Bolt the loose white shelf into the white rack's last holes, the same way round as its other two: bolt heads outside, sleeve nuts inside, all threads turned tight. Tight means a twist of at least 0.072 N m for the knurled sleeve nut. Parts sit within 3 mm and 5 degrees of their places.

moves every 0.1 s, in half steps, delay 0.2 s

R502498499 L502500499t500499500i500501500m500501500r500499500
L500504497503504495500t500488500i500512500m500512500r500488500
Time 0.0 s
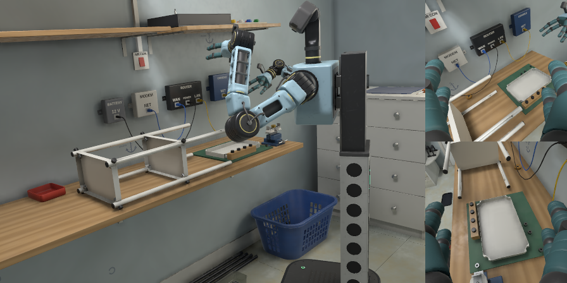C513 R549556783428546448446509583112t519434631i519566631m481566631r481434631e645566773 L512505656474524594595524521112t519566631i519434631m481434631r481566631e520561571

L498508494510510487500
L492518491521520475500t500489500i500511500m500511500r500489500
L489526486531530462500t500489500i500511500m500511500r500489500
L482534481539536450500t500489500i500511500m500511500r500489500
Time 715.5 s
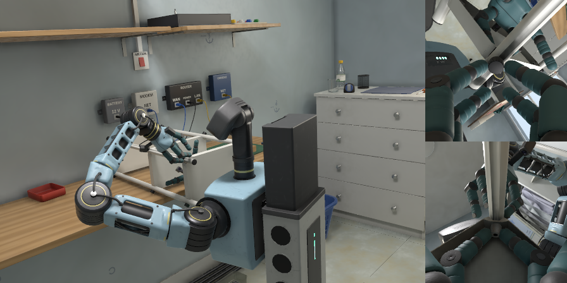C513 R469592588480428433442564449112t518408615i519592615m481511630r481487631e548664637 L470582578560567544498446584015t518516631i519484631m481486631r481514631e416588494

L502504493525534521500t500483492i500527486m500525487r500475487
L502504493525532521500t500473483i500540471m500536473r500464473
L502502496517522514500t500472483i500540470m500532475r500468475
Li500540471
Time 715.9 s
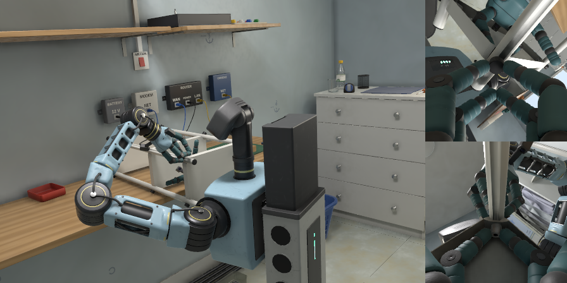C513 R469592588480428433442564449112t518408615i519592615m481511631r481487631e548664637 L470582577560568543514438578010t519513630i519487631m481496627r481505628e416589495

Lt500472484i500542468m500532474r500467474
Lt500471482i500543466m500533472r500466472
hold
hold
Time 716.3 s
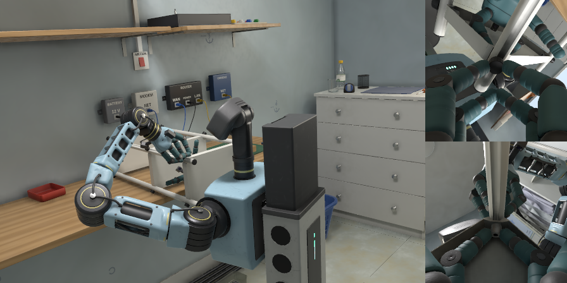C513 R469592588480428433442564449112t518408615i519592615m481511631r481487631e548664637 L470582577560568543517437576010t519513630i519487631m481496627r481505628e416590496

L501502494513518513500
L499504493526534522500
L499504493526534522500
hold
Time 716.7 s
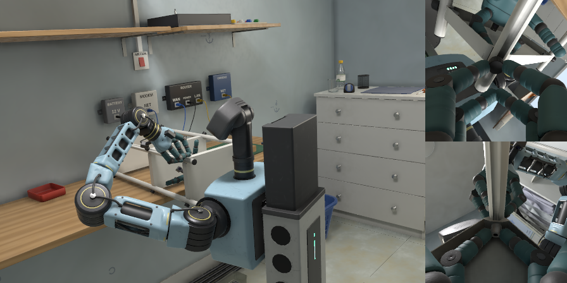C513 R469592588480428433442564449112t518408615i519592615m481511631r481487631e548664637 L470583577560569542528434570010t520513630i519487631m481496627r481505628e415590496

hold
L500500497503504503500t498472483m500533473r500467473
hold
hold
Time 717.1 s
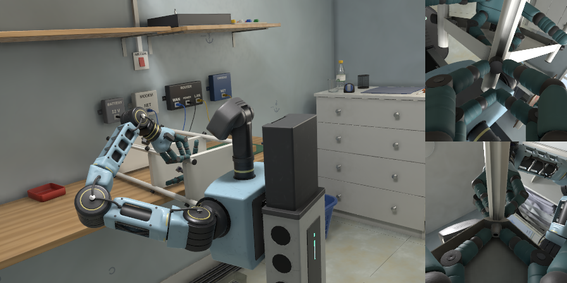C513 R469592588480428433442564449112t518408615i519592615m481511631r481487631e548664637 L469583576560569541535432564010t520513629i519487631m481496627r481505628e415591497

Rt500515511i500476514m500501501r500501500 Lt499478488i501535477m500527481r500473481
Rt500538516i500462516 Lt500492497i500513495m500510495r500490495
R503500500m500501500 Lt500501500i500499500m500499500r500501500
Ri500478505r500502499 Lt500503500i500497500m500497500r500503500
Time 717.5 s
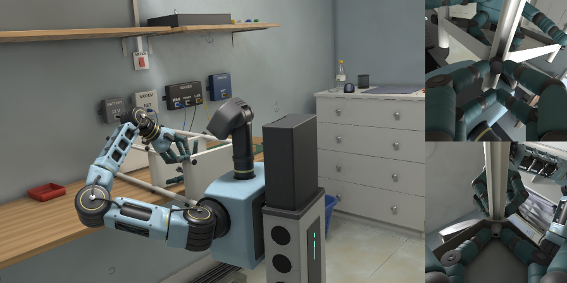C513 R469592588480428433442564449112t518432629i519568629m481513632r481486632e548664637 L469583576560569541535432564012t519514630i519486631m481495628r481506628e415591497

Rt500514501i500485501 Lt500504500i500495500m500495500r500504500
Rt500512500i500487500 Lt500508501i500492500m500488502r500511502
Rt500511500i500487500 Lt499508501m500488502r500512502
Rt500511500i500488500 Lt499504501i500496500m500489502r500511502
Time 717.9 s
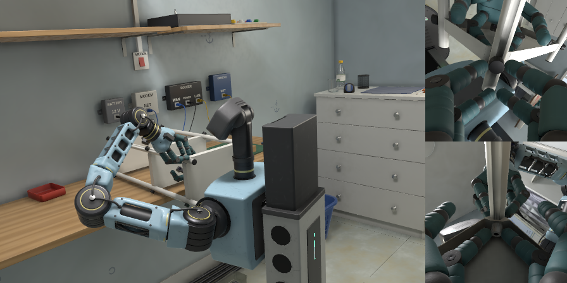C513 R469592589480428433442564449079t518453631i519548631m481514631r481487632e549664637 L469583576560569541535432564024t519521630i519480631m481487629r481513629e415591497

Rt500512500i500487500 Lm500493502
Rt500512500i500488500 Lr500504501
Rt500512500i500488500
Rt500512500i500488500
